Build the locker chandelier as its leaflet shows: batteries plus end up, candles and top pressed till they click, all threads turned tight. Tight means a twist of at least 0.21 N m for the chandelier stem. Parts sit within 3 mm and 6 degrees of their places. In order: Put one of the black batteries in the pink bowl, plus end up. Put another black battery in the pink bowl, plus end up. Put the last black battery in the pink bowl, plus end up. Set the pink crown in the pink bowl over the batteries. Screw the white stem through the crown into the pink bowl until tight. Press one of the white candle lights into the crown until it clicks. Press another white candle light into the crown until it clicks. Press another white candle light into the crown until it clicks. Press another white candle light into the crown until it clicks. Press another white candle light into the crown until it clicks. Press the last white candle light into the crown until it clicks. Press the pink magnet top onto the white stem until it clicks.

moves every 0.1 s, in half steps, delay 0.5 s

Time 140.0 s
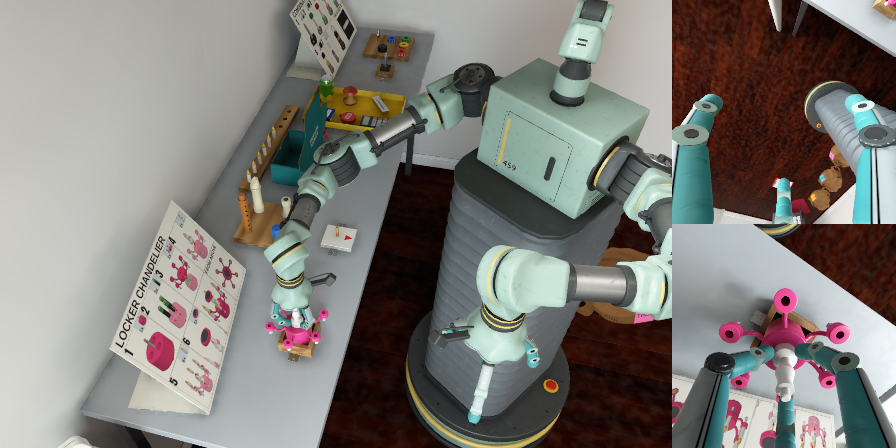C546 R477779441501600500475500403027t500478646i520511647m484512647e503714507 L562704364500600500436500577142t500582647i571459647m429459647e632655372

R496436618502458499500
R496452630502456499500
R494464635501456497500
R494468635501456497500
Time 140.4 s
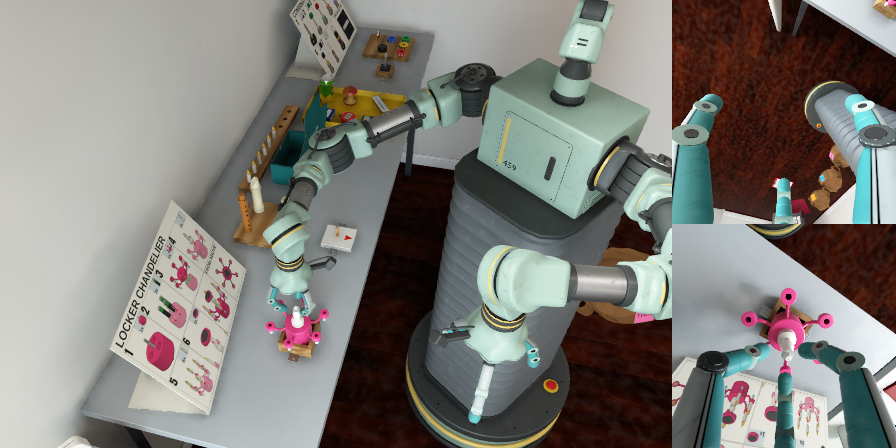C546 R477762444499600500480500402038t500473646i524514646m477514646e498704514 L563704364500600500436500577142t500582647i571459647m429459647e632655372

R493470634502456499500
R496472634502456499500
R496472634500454500500
R494472635500454500500
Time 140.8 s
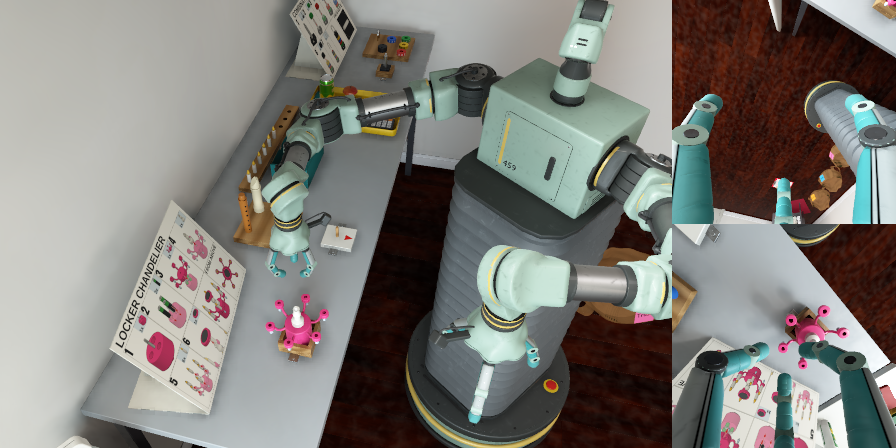C546 R476752464499600500505500400039t500472646i524514646m476514646e494697536 L562704364500600500436500577142t500582647i571459647m429459647e632655372

R494478635500456500500
R496488634502456499500
R496504630502458499500
R495518621502458499500
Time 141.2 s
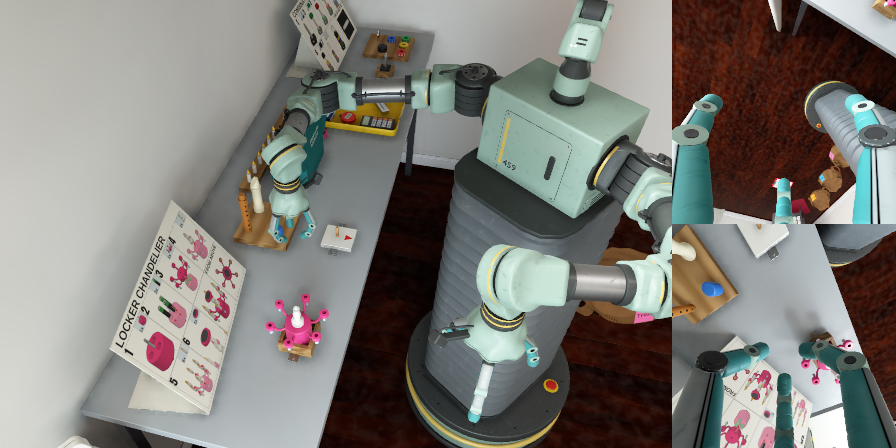C546 R475747488499600500531500405039t500472646i524514646m476514646e496693558 L562704364500600500436500577142t500582647i571459647m429459647e632655372

R496530602502464499500
R497536579500470500500
R500536550500482500500
R501532527
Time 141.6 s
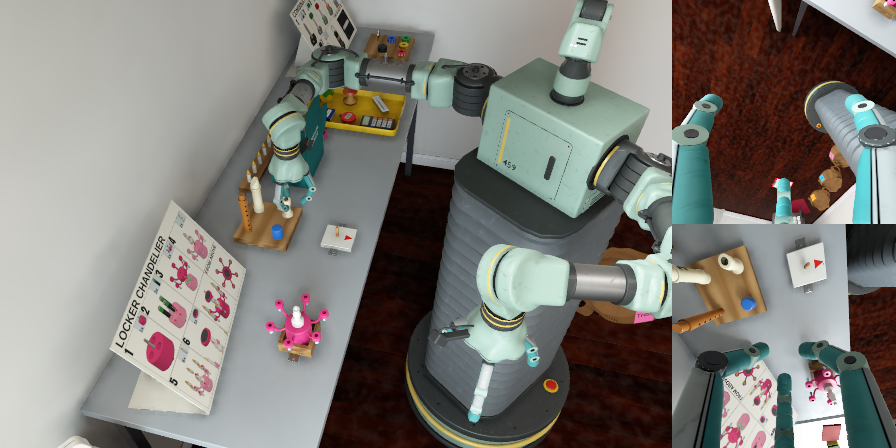C546 R474744511500600499556500417039t500472646i524514646m476514646e503690579 L562704364500600500436500577142t500582647i571459647m429459647e632656372

R501520511
hold
hold
hold
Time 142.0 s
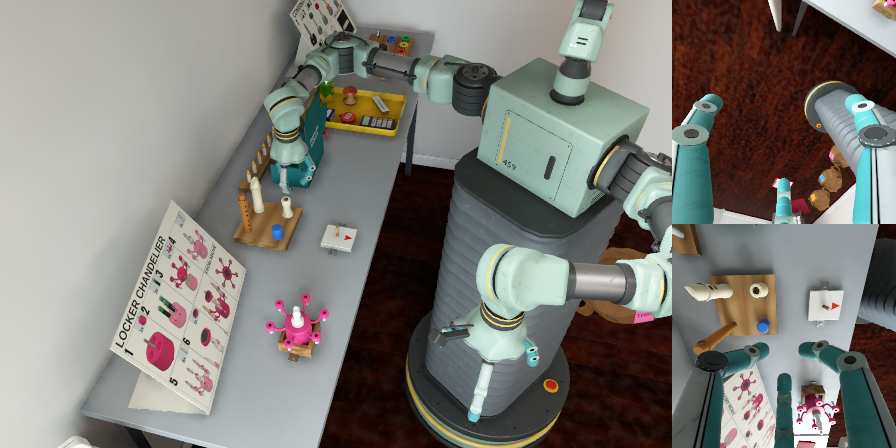C546 R473749527500600500571500430039t500472646i524514646m476514646e509690588 L562704364500600500436500577142t500582647i571459647m429459647e632656372

hold
hold
hold
R505496497
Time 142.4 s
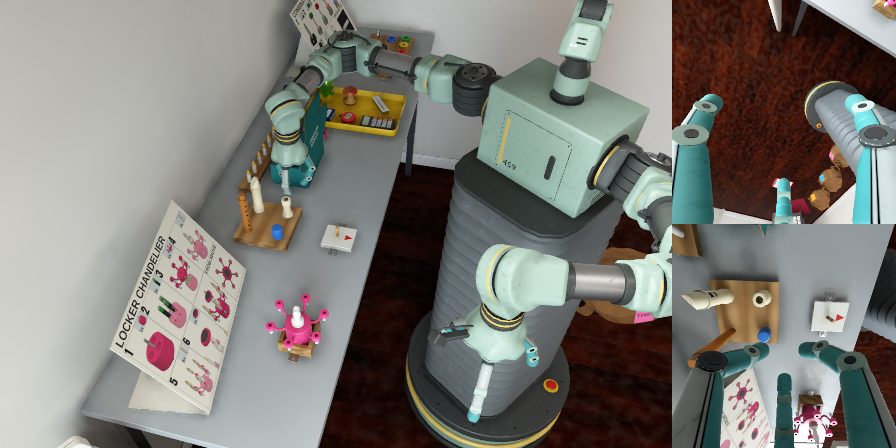C546 R472753531500600500574500432039t500472646i524514646m476514646e511691591 L562704364500600500436500577142t500582647i571459647m429459647e632656372

hold
hold
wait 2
B498493502
B494482505
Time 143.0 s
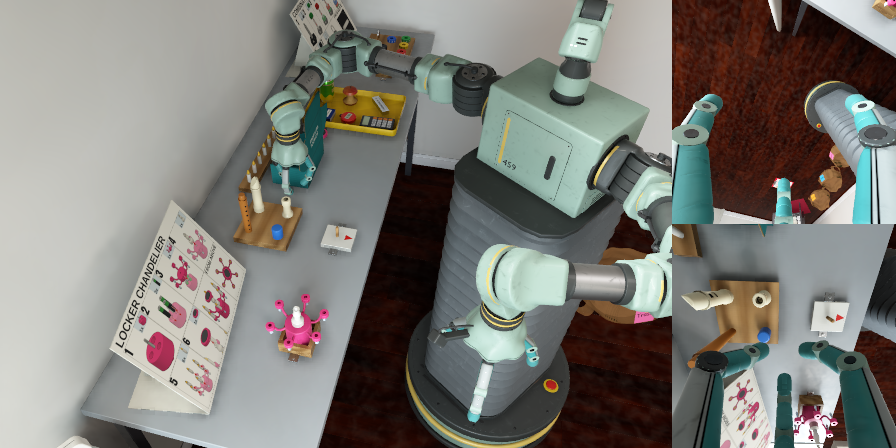C546 R473753531500600500573500432039t500472646i524514646m476514646e511691591 L562704364500600500436500577142t500582647i571459647m429459647e632656372

B490469509
B487458512
B485449515
B483444516
B483442517
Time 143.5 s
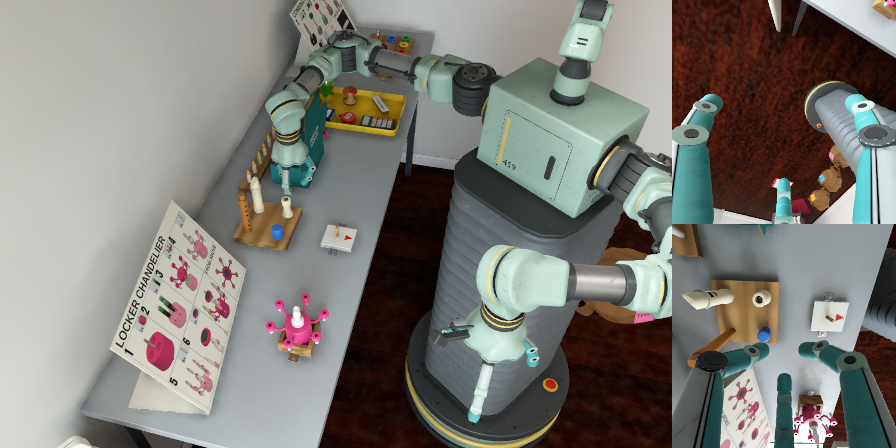C546 R472753531500600500574500433039t500472646i524514646m476514646e509691593 L563705365500600501435500576142t500582647i571459647m429459647e632656375

B483443516
B485448515
B487456513
B490466510
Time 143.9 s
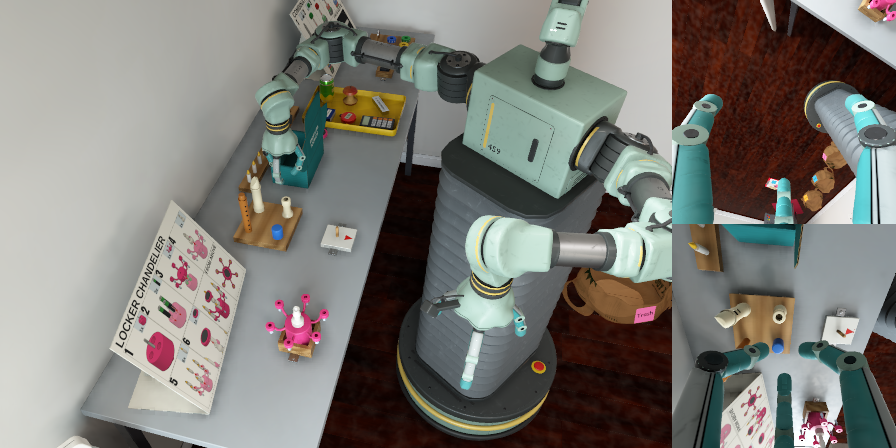C546 R464753543500600500576500435039t500472646i524514646m476514646e501691603 L560704381500600500433500574142t500582647i571459647m429459647e630655388

B493479506
B497491503
R506494494
hold
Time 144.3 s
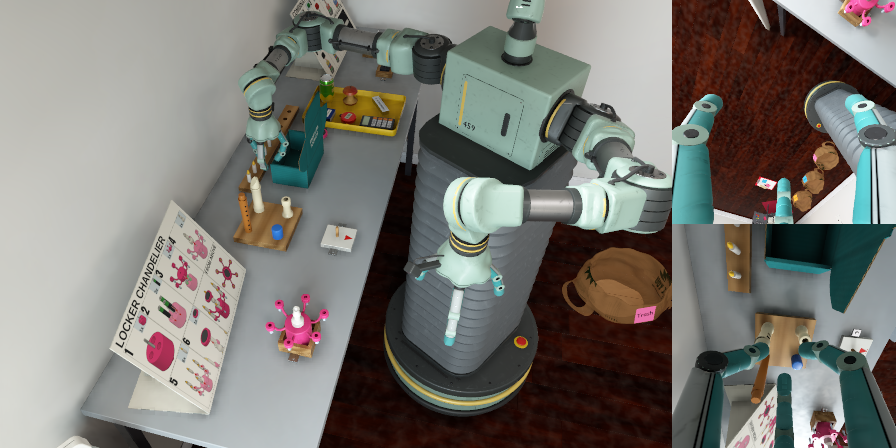C546 R452754558500600499579499438039t500472646i524514646m476514646e487691619 L555704400500600500430500571142t500582647i571459647m429459647e625656410

hold
hold
hold
hold
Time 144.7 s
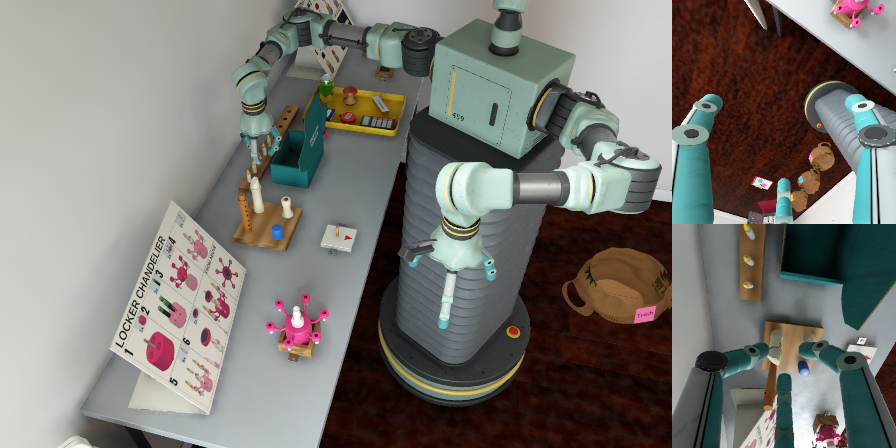C546 R449753562500600500580500440039t500472646i524514646m476514646e480691625 L555704406500600500428500570142t500582647i571459647m429459647e624656420

hold
hold
R504494498
R504486503 L504498500
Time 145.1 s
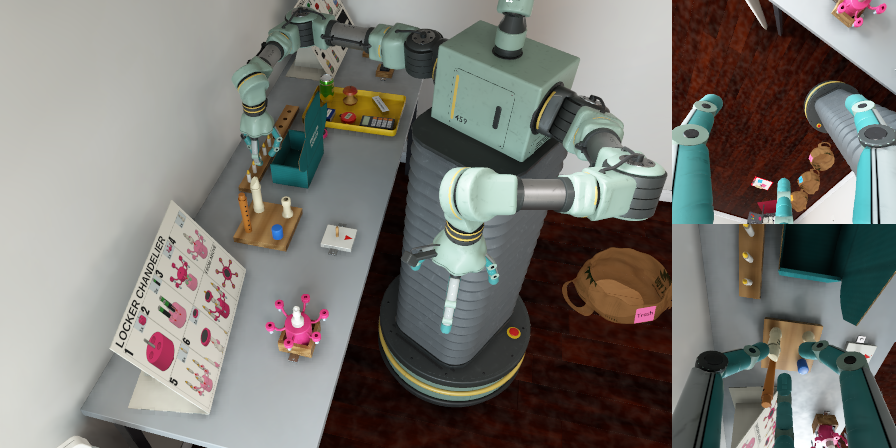C546 R449753562500600500580500440039t500472646i524514646m476514646e480691625 L555704405500600500429500570142t500582647i571459647m429459647e623655420

R503476510
R504464528500498500500
R504458545500494500500
R504460571501490502500
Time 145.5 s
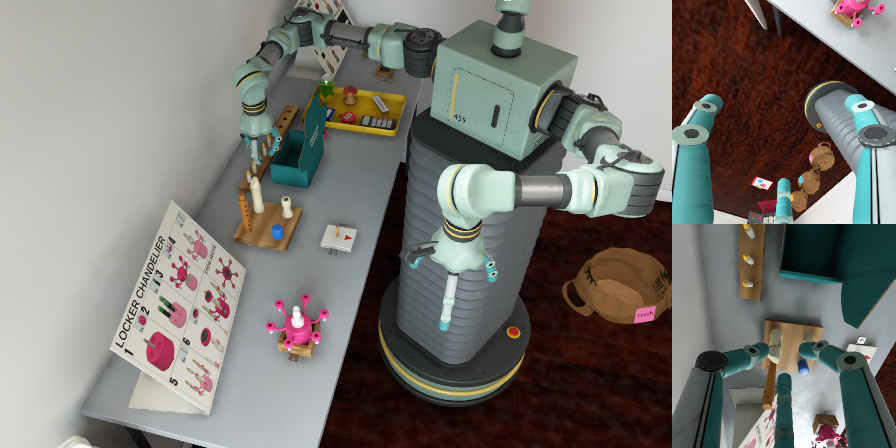C546 R448753562500600500580500440039t500472646i524514646m476514646e480691625 L554704405500600500429500570142t500582647i571459647m429459647e623656420

R506468590501488502500
R503482610500486500500
R504498621502486499500
R503514626502484499500
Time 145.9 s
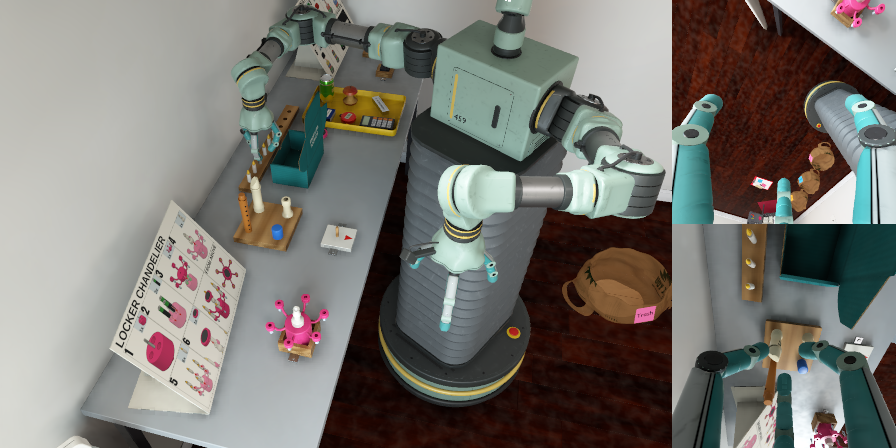C546 R449749564500600500580500440039t500472646i524514646m476514646e481690627 L554704405500600500428500570142t500582647i571459647m429459647e623655420

R502528624500484500500
R500538621500484500500
R500546616500484500500
R499552615501484502500e543500538
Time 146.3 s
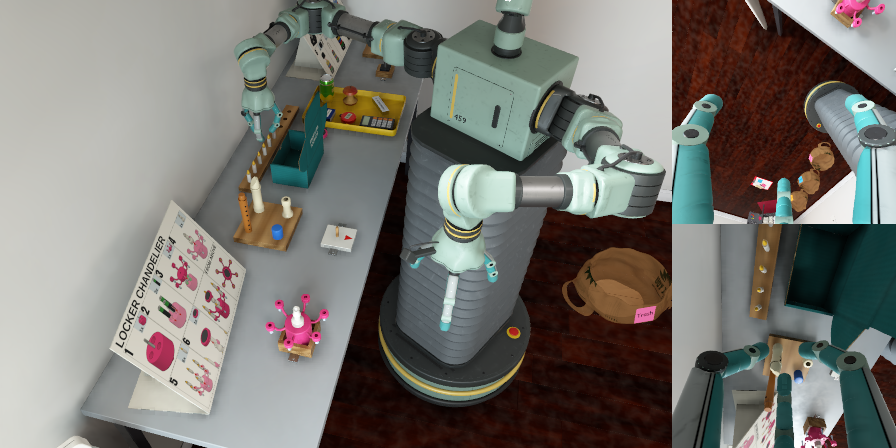C546 R449745580500600500584500446039t500472646i524514646m476514646e488687637 L555704405500600500428500570142t500582647i571459647m429459647e623655420

R499556615501486502500
R498558613501486502500
R497560611500486500500
R497562604500484500500
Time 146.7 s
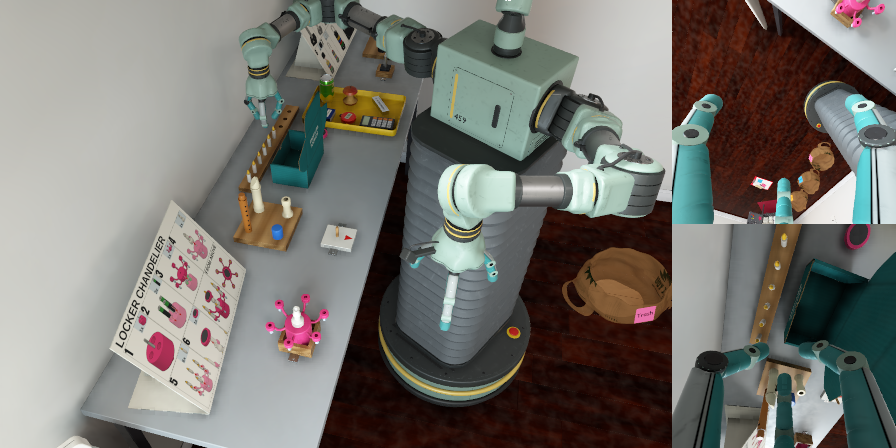C546 R449750602500600500589500455039t500472646i524514646m476514646e499685649 L554704406500600500428500570142t500582647i571459647m429459647e623655420

R496562593500486500500
R498560576501488502500
R499554557501490502500
R501544536
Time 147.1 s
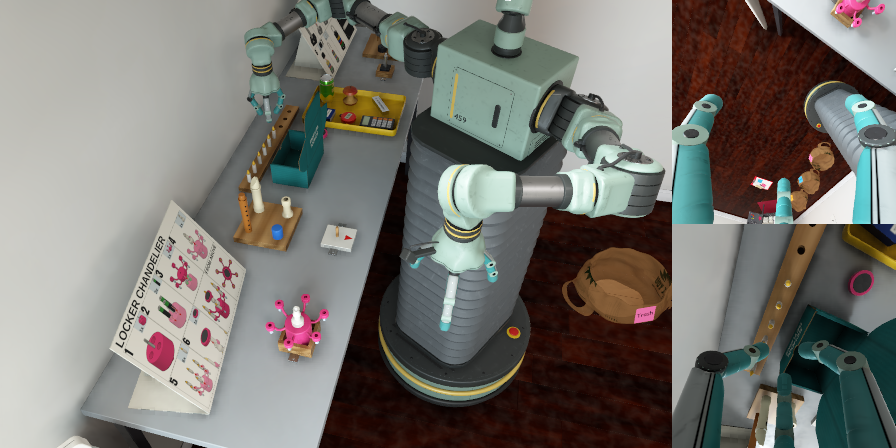C546 R448762624500600500593500464039t500472646i524514646m476514646e508685656 L555704406500600500428500570142t500582647i571459647m429459647e623656420

R502532520
R502518508
hold
hold
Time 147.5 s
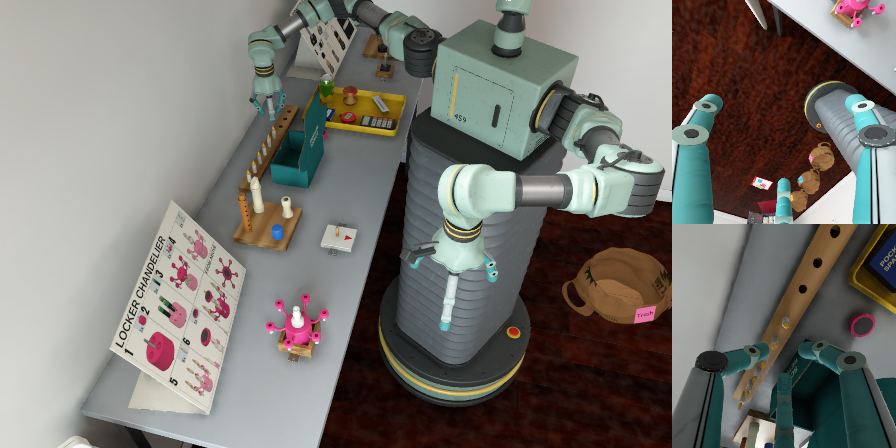C546 R447772638501600500596499471039t500472646i524514646m476514646e509685657 L554704406500600500428500570142t500582647i571459647m429459647e623656420

hold
R503506501t500503500i497498500m503498500
R503518501t500504500i496498500m503497500
R502534499i496498500m503497500e485516490 Le494500501
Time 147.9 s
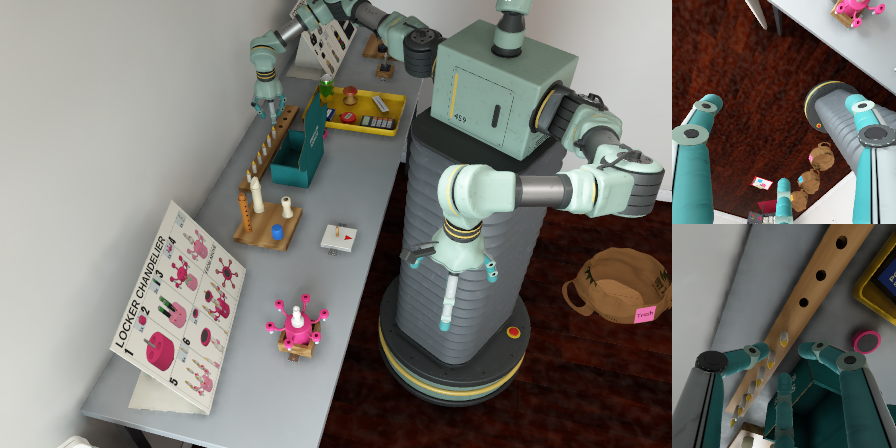C546 R447778641500600500596500473039t500472646i524514646m476514646e508686656 L554704405500600500428500570142t500582647i571459647m429459647e623656420

R502546499i497498499m503498499
R504554498t500507498i490494496m510495496
R504554498t500502500i496498499m503498499
R504544500t500507497i491495496m509495496
R503530501t500497501i505503502m495503502
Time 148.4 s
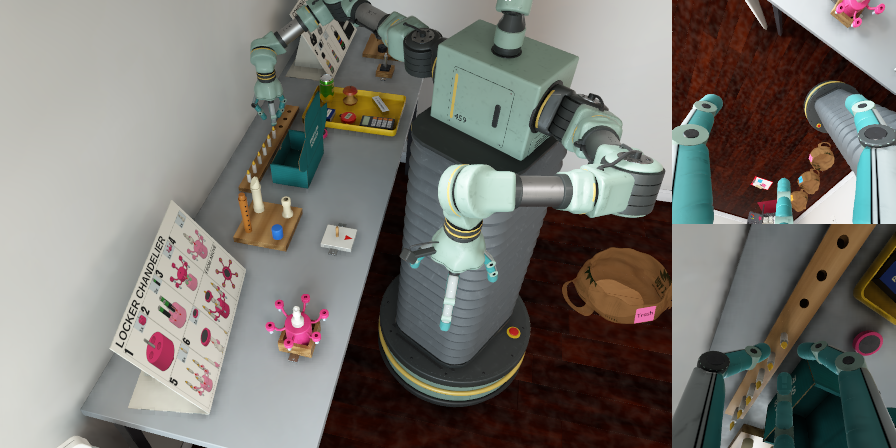C546 R447781641500600500596500473033t500475646i521512647m479512646e507687655 L555704406500600500428500570142t500582647i571459647m429459647e623656420

R503514501m495503503
Rt500496502
hold
hold
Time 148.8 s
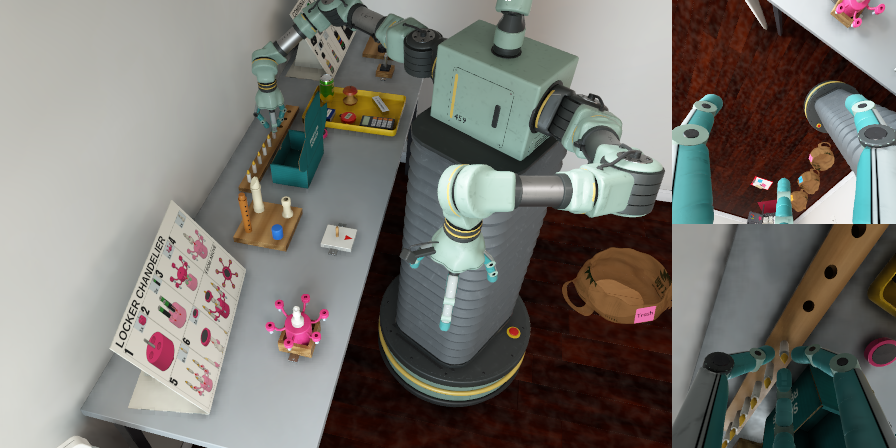C546 R447789641500600500596500473020t500480645i515509644m485509644e504690653 L554704406500600500428500570142t500582647i571459647m429459647e623655420

Rt500504501i497498501m504497500
Rm505497500
Rt500505500i496498500
Rt500506500i495497500m505497500
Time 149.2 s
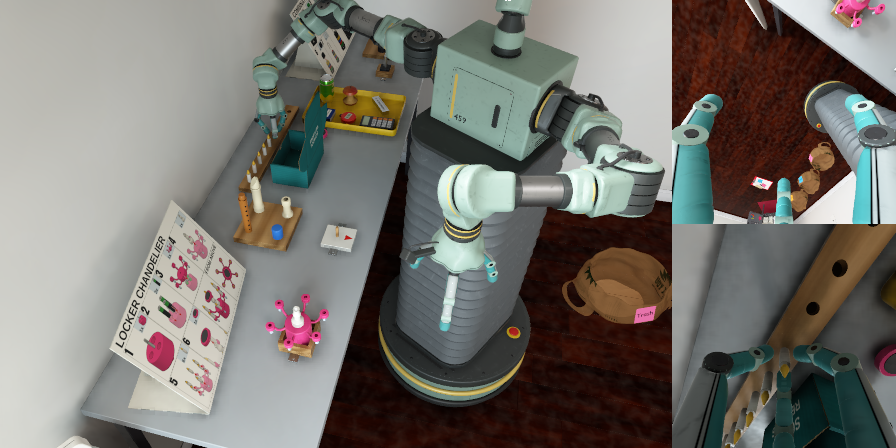C546 R447793641500600500596500473029t500477646i519511646m481511647e502690651 L554704405500600500428500570142t500582647i571459647m429459647e623655420

Rt500506500i495497500m505497500
Rt500506500i495497500m505497500
Rt500506500i495497500m505497500
Rt500501499m501499499
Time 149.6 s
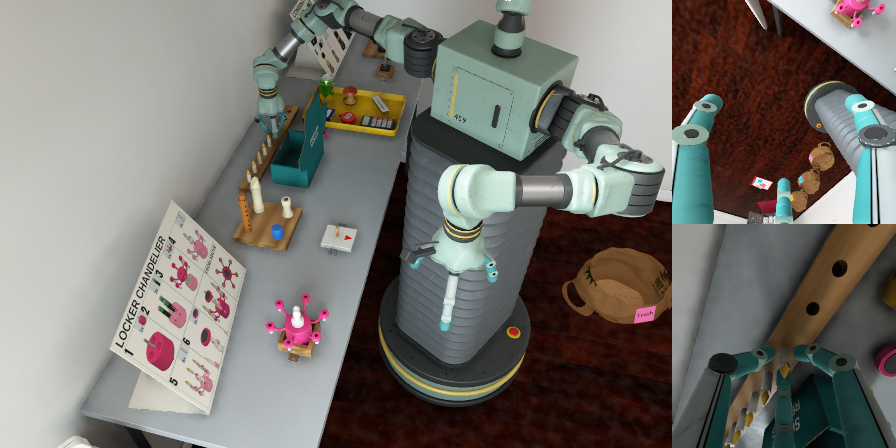C546 R447793641500600500596500473022t500481647i517510647m484509647e502690651 L554704405500600500428500570142t500582647i571459647m429459647e623655420

Rt500504498i495497497m505497497
Rt500507496i491495494m510495494
hold
hold
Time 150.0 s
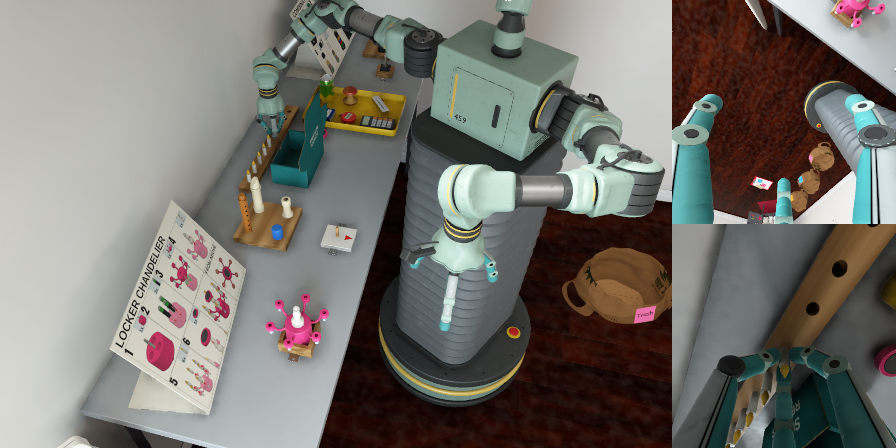C546 R447793641500600500596500473010t500488648i512507648m489506648e502690651 L554704405500600500428500570142t500582647i571459647m429459647e623655420

hold
hold
R503490501i491495495
R503480501
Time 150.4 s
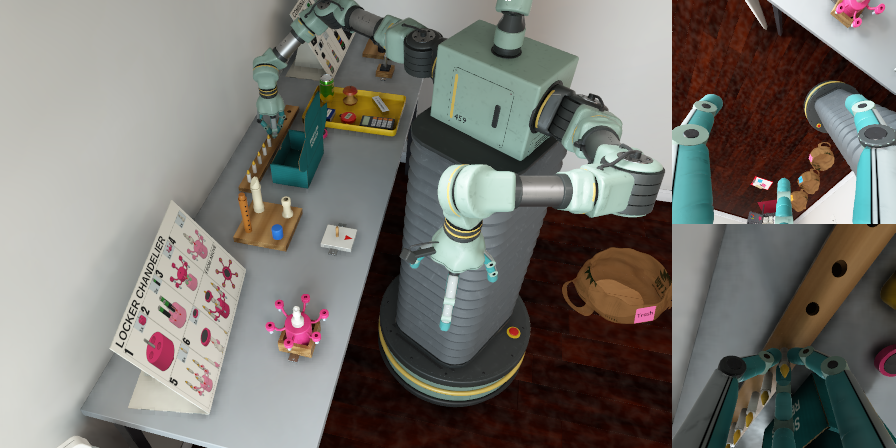C546 R447793641500600500596500473008t500488647i511507647m489506647e502690651 L554704406500600500428500570142t500582647i571459647m429459647e623655420

R504464498t500507496i491494495
R507444492m510495495
R510430476
R516418455
R519420426e519488515
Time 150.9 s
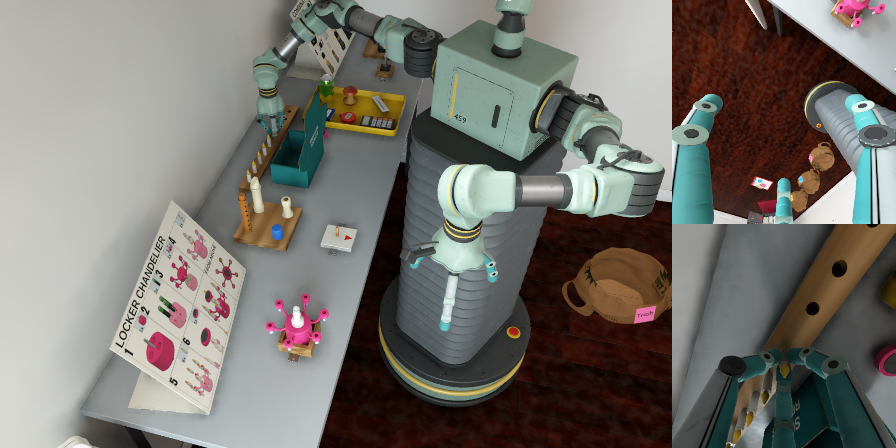C546 R447793641500600500596500473008t500488647i511507647m490506647e502690651 L554704405500600500428500570142t500582647i571459647m429459647e623655420

R520428403
R518440387500498500500
R518452379
R518462374
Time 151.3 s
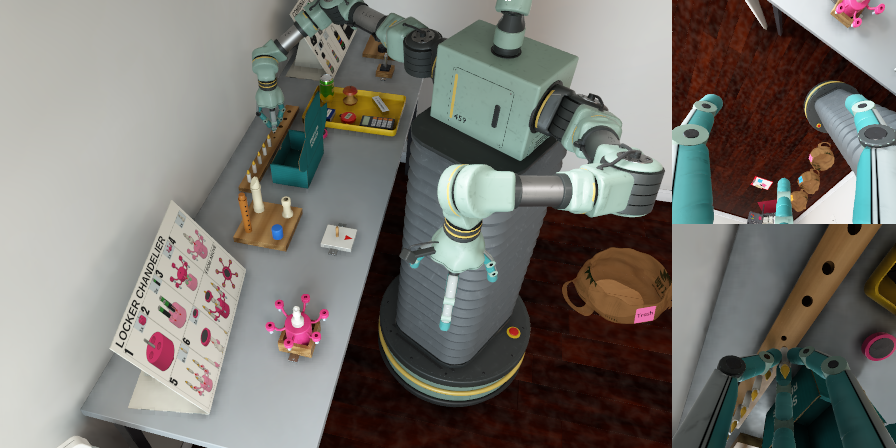C546 R448784639500600500596500473008t500488646i511506647m490506647e506688654 L554704406500600500428500570142t500582647i571459647m429459647e623655420

R517468372
R517472372
R517474372500498500500
R516476371
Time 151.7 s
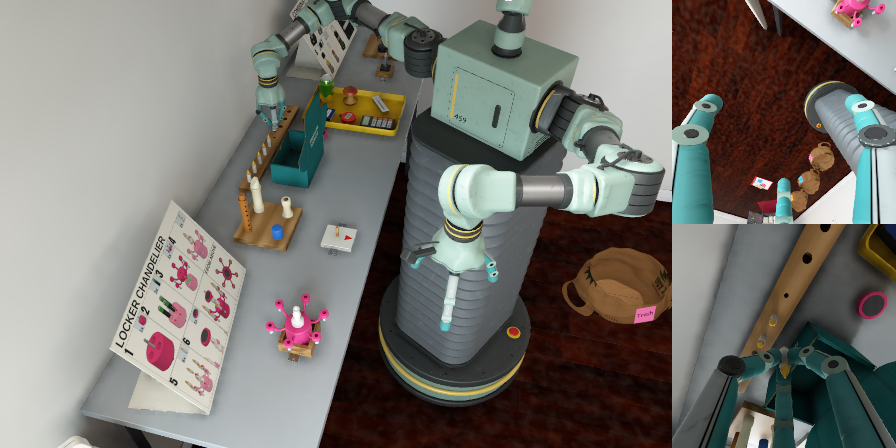C546 R451772622500600500596501473008t500488646i511506647m490506647e508686656 L555704405500600500428500570142t500582647i571459647m429459647e623655420

R516478371
R515478369498498501500
R515478369
R515480369e433508407
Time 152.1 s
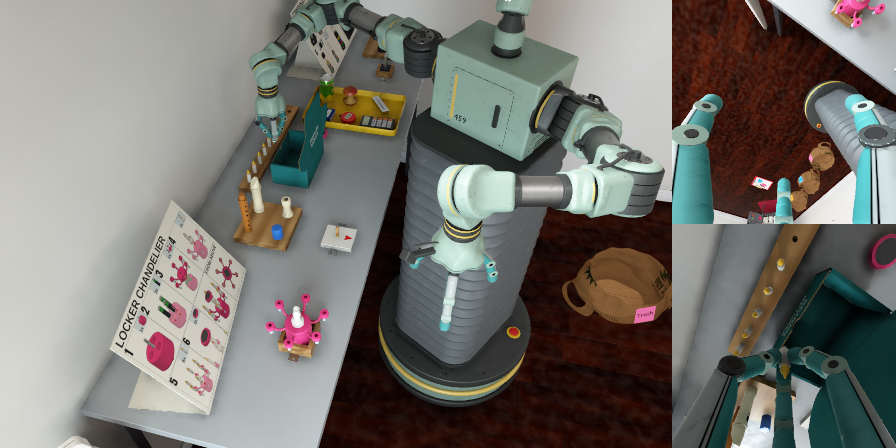C546 R453767600500600500597500474008t500488646i511506647m490506647e501687650 L554704405500600500428500570142t500582647i571459647m429459647e623655420

R516482371e436506398
R522486372499498498500e441500396
R529494373e447510390
R533498373500498500500e452508387
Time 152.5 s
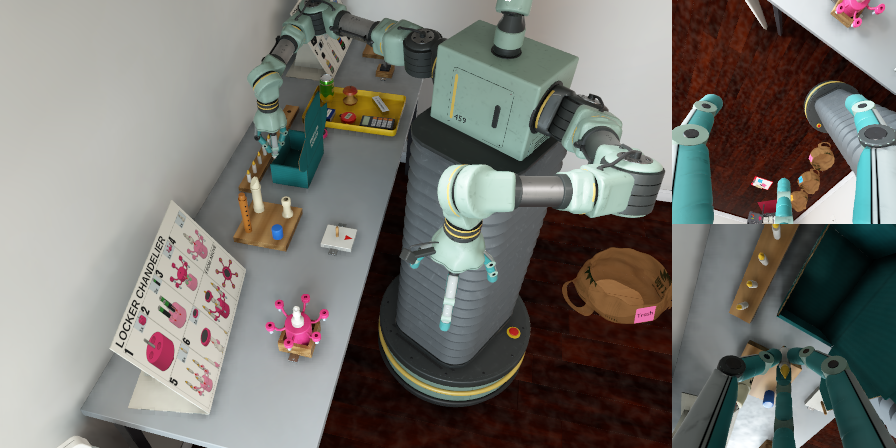C546 R455763577499600500597501475008t500488646i511506647m490506647e490689639 L554704405500600500428500570142t500582647i571459647m429459647e623655420

R535502372
R536502373
R536504373498498501500
R536504373i490494495
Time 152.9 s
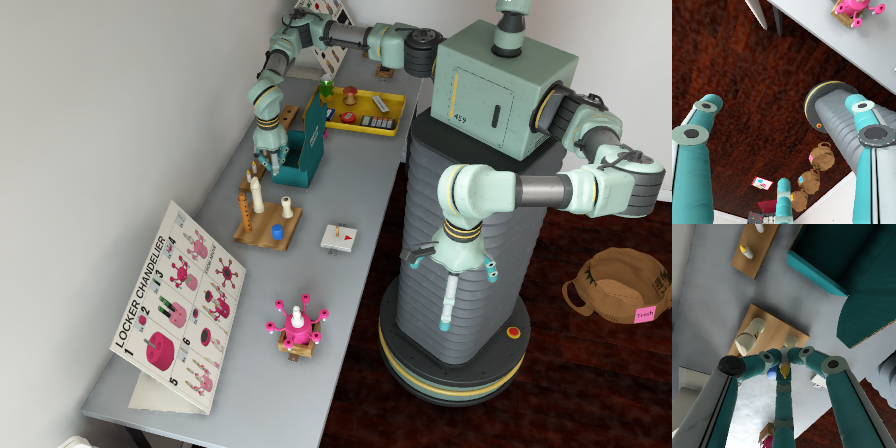C546 R458761554500600500597500476008t500488646i511506647m490506647e479690623 L554704405500600500429500570142t500582647i571459647m429459647e623655420

R536504373
R536504373
R536504373500498500500
R534504374
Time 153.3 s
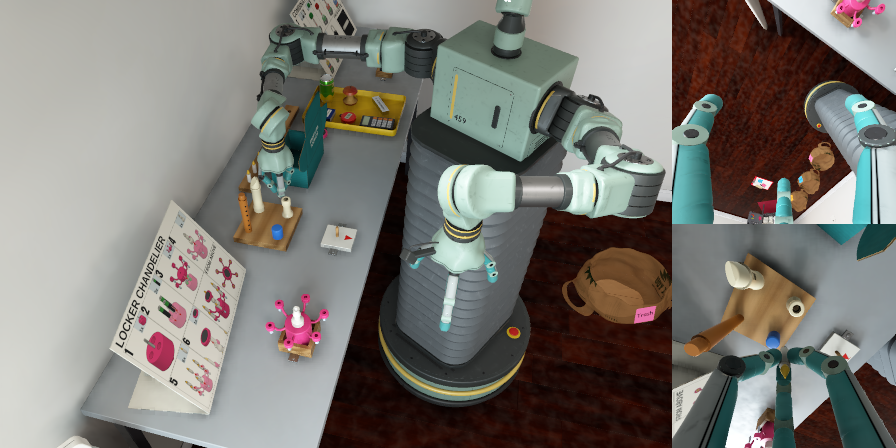C546 R463762532500600501597501476008t500488646i511506647m490506647e471692604 L554704405500600500428500570142t500582647i571459647m429459647e623655420

R534504374
R534506374
R534508374498498501500
R533508377
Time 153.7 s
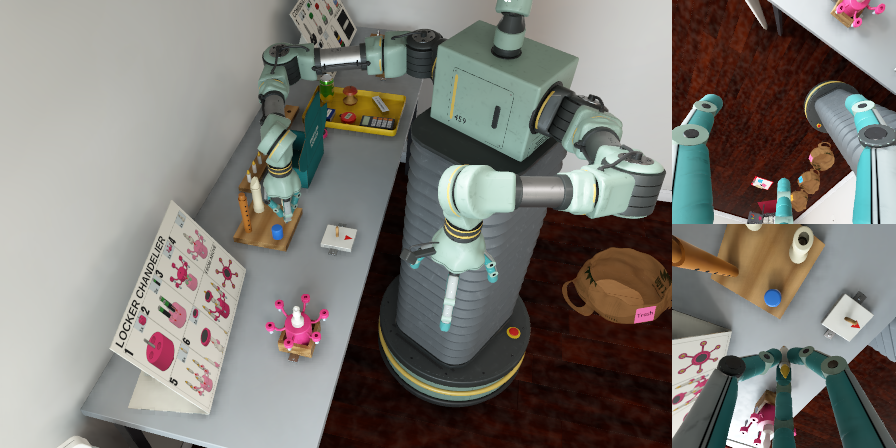C546 R469763507500600500597500477008t500488646i511506647m490506647e469695577 L555704405500600500428500570142t500582647i571459647m429459647e623655420

R532508383
R529510395
R526510410
R520512432
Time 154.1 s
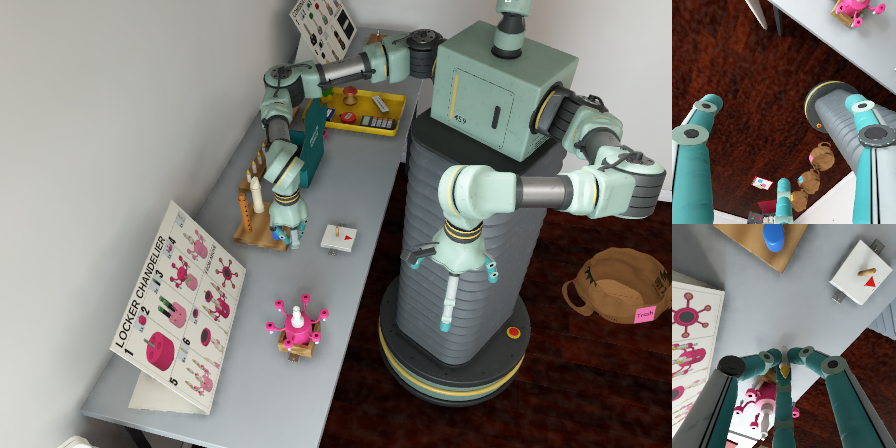C546 R474765487500600501598500478008t500488646i511506647m490506647e471696560 L555704405500600500428500570142t500582647i571459647m429459647e623655420

R514512454
R508510473
hold
hold
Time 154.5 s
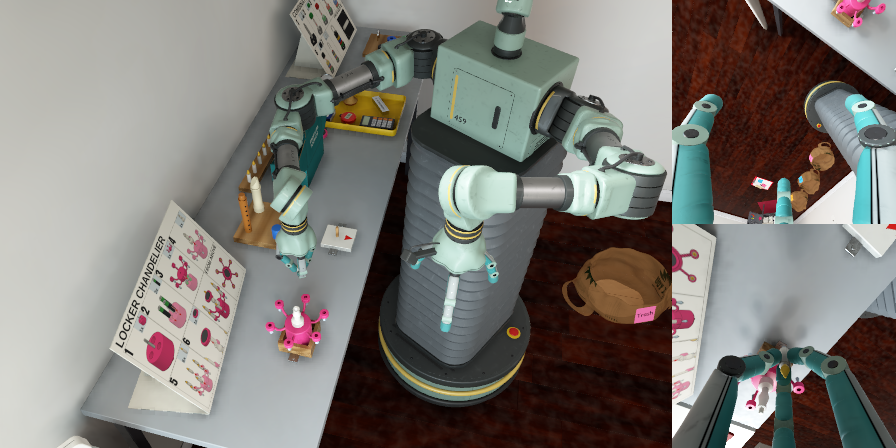C546 R479767466500600501598500479008t500488646i511506647m490506647e479698539 L555704405500600500428500570142t500582647i571459647m429459647e624655420

Rt500507497i489494494m510494494
hold
hold
hold
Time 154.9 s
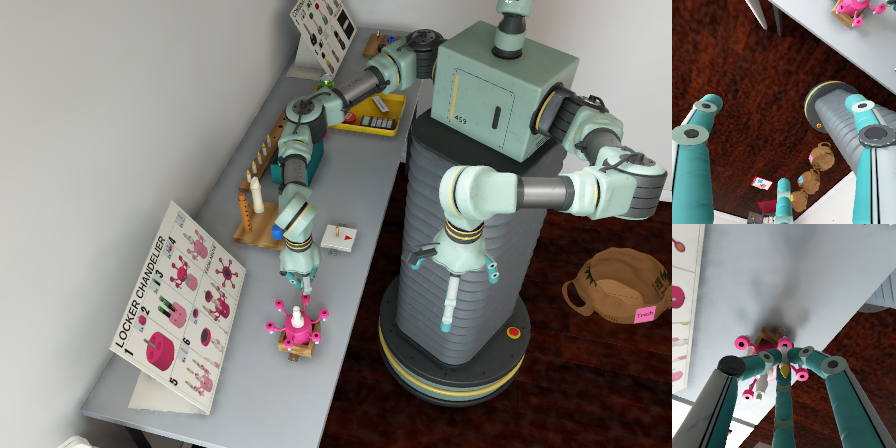C546 R482769458500600500598500479008t500488646i511506647m490506647e486700528 L555704405500600500428500570142t500582647i571459647m429459647e624655420

R500498504
R498498505
R497498506
hold
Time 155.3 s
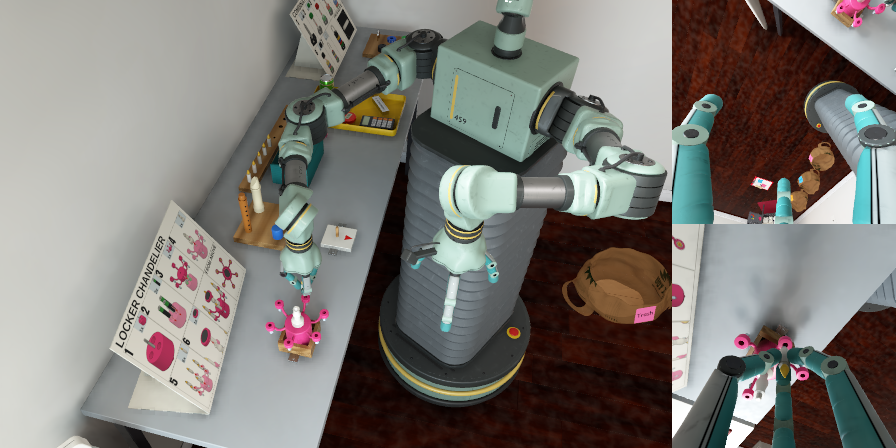C546 R481769457499600500598501479008t500488647i511506647m490505646e486700528 L555704405500600500428500570142t500582647i571459647m429459647e624655420

hold
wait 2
R505500504
R508502502
R510506501
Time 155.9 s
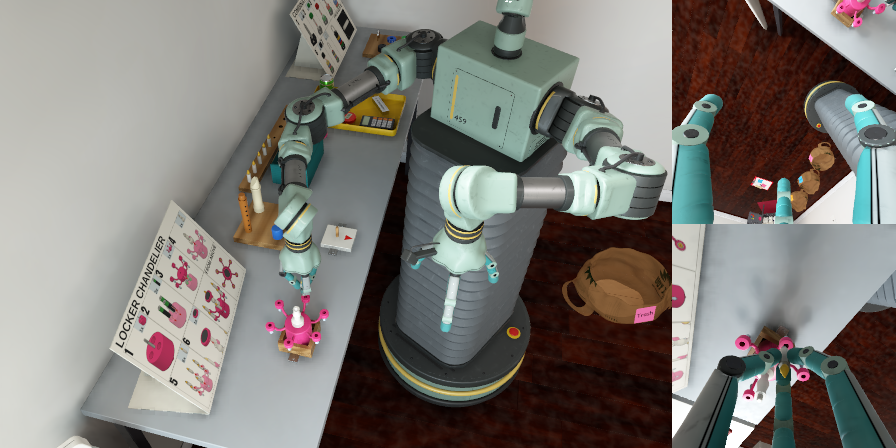C546 R481769458499600500598501479008t500488647i511506647m490505646e486700528 L555704405500600500428500570142t500582647i571459647m429459647e624655420

R507508501
R504508503
R502506504
R500506504
R501506506
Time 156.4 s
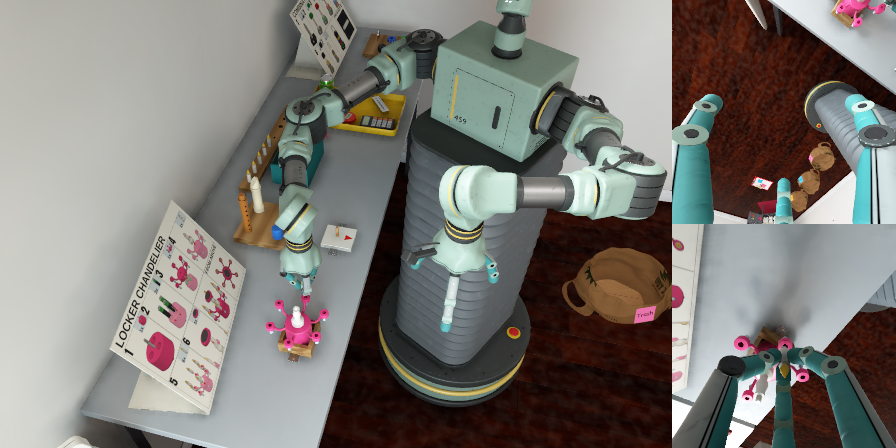C546 R482770458499600500598501479008t500488647i511506647m490505646e486700528 L555704405500600500428500570142t500582647i571459647m429459647e624655420

R501506506
R501506506
R503506505i490494494m510496495
hold
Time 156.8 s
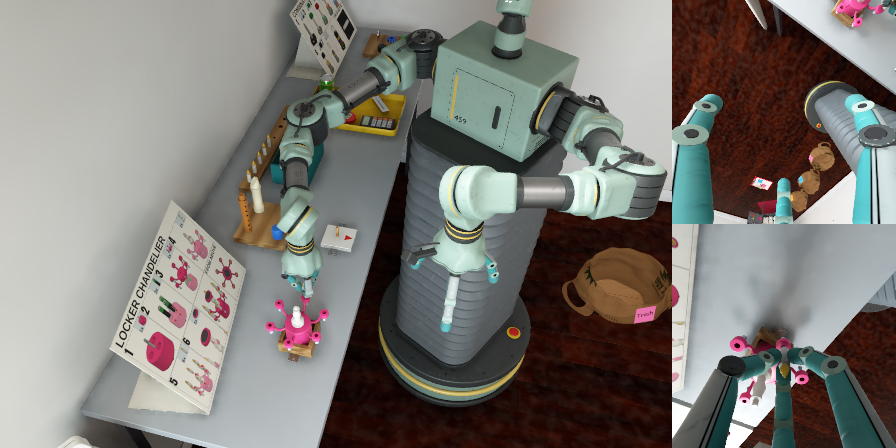C546 R482772458499600500598501479008t500488647i511506647m490505646e486701528 L555704405500600500428500570142t500582647i571459647m429459647e624655420

hold
hold
R499504507
R499506507
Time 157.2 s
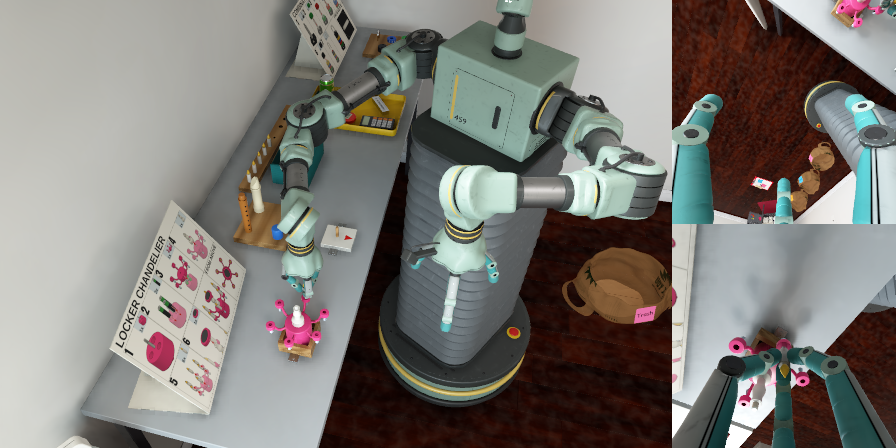C546 R482773458499600500598501479008t500488647i511506647m490505646e486702528 L555704405500600500428500570142t500582647i571459647m429459647e624655420

R499510507
R500512504
R500516504
R500516504
hold
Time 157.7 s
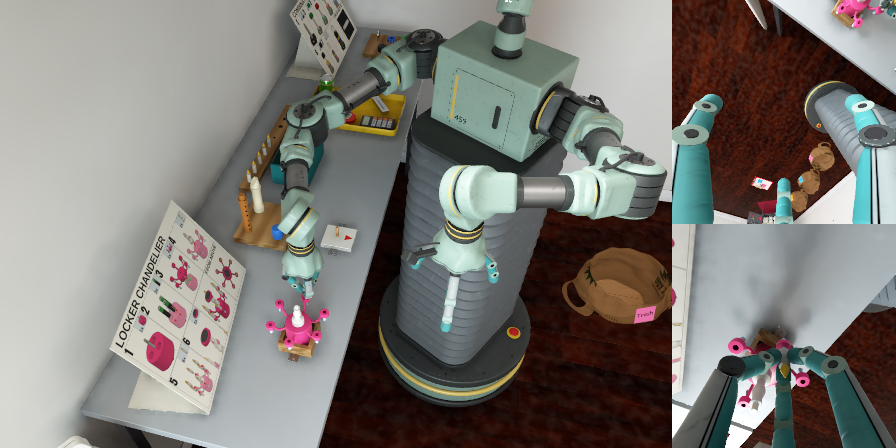C546 R482773458499600500598501479008t500488647i511506646m490505646e486702528 L555704405500600500428500570142t500582647i571459647m429459647e624655420

hold
hold
R501506506
hold
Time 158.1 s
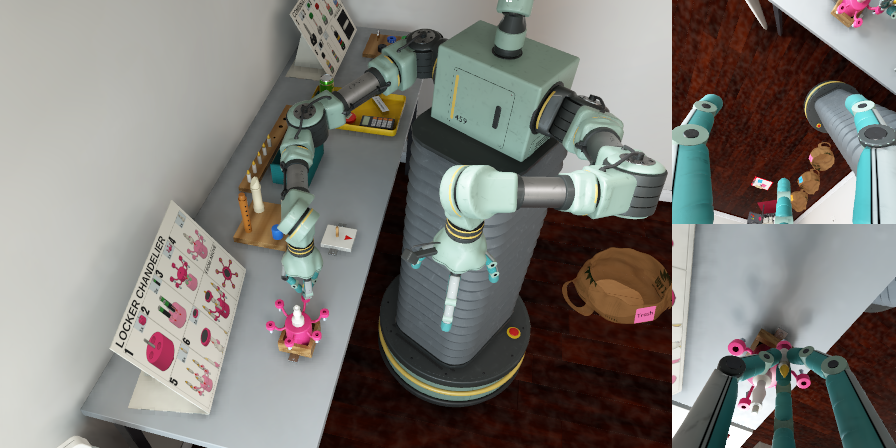C546 R482774458499600500598501479008t500488646i511506646m490505646e486703528 L555704405500600500428500570142t500582647i571459647m429459647e623655420

Rt500505498i492495496m507496497
R502502504t500502499i497498499m502499499
R501496502t500499500i501500500m499500500
R501484502t500498500i502501500m498501500
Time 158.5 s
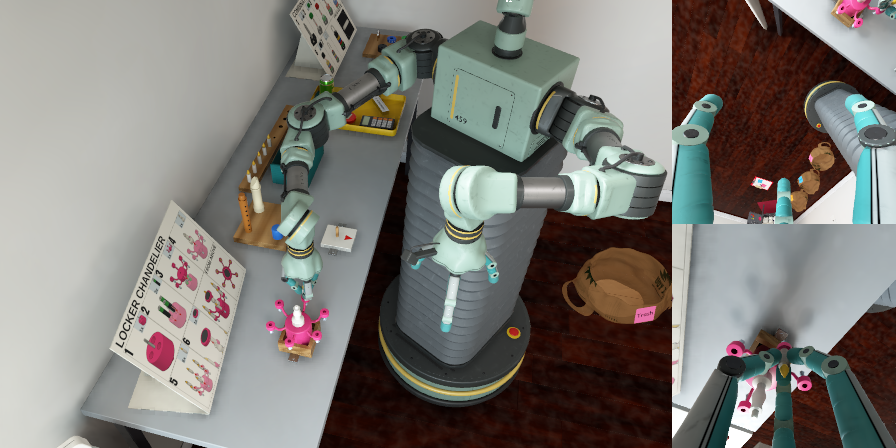C546 R482775458499600500598501479008t500488646i511506646m490505646e486703528 L555704405500600500428500570142t500582647i571459647m429459647e623655420

R501470502t500497500i503502500m497502500
R502448504t500496500i503502500m497502500
R500430509t500492500i506504500m493505500
R492418532t500493500
R484416559501500497500i504503500
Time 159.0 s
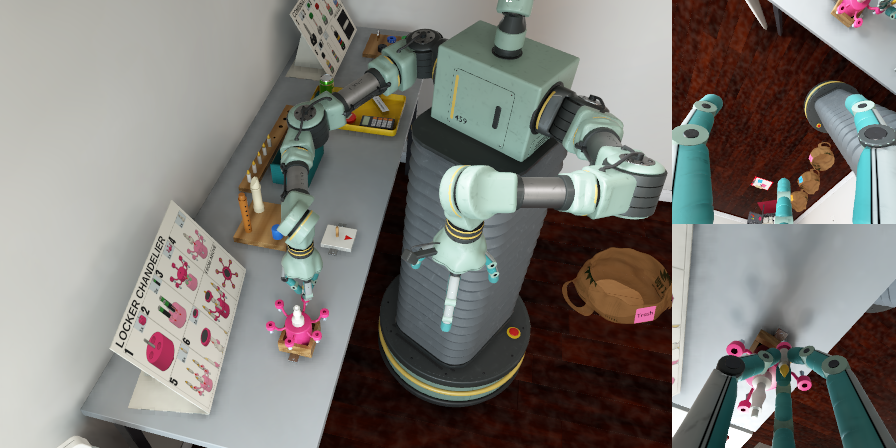C546 R482775458499600500598501479010t500487647i512507647m489506646e486703528 L555704405500600500428500570142t500582647i571459647m429459647e623655420

R475430589
R470448612
R466468626
R464480631500502500500
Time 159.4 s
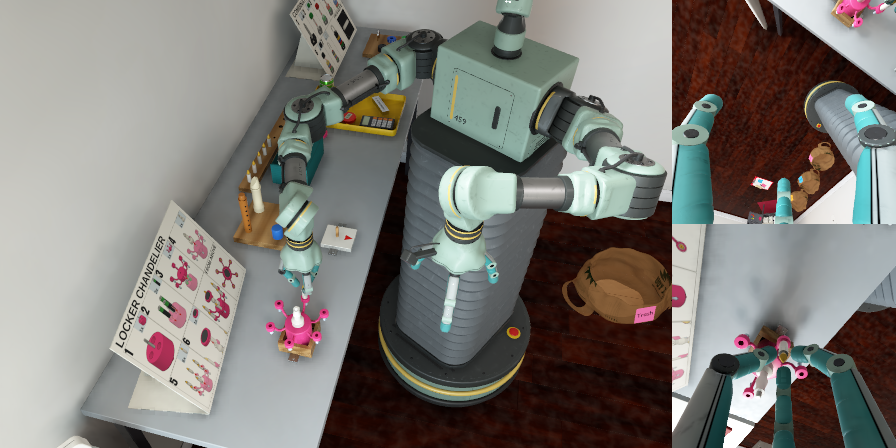C546 R482766458499600500598501479022t500480647i517509647m484509646e485699529 L555704405500600500429500570142t500582647i571459647m429459647e624655420

R467492632
R467498632
R467502632
R466504630502502499500
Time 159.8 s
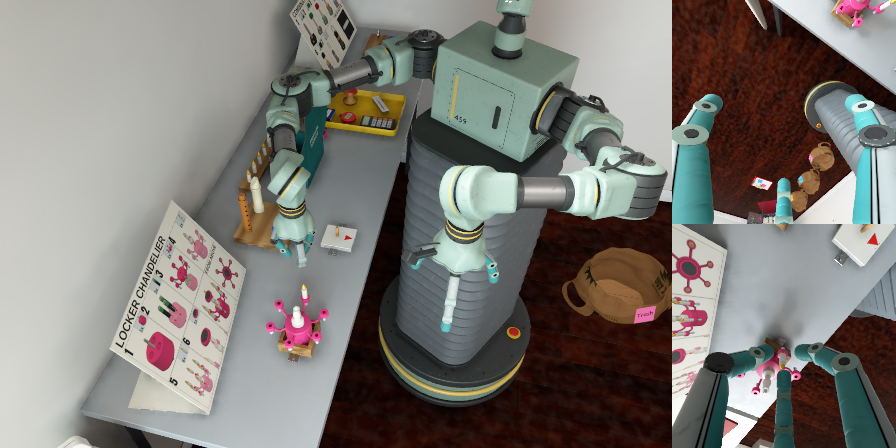C546 R477755476500600500598500479029t500477647i519511647m480511647e475690547 L555704405500600500428500570142t500582647i571459647m429459647e624655420

R466506630
R466508630
R466508630
R467506632
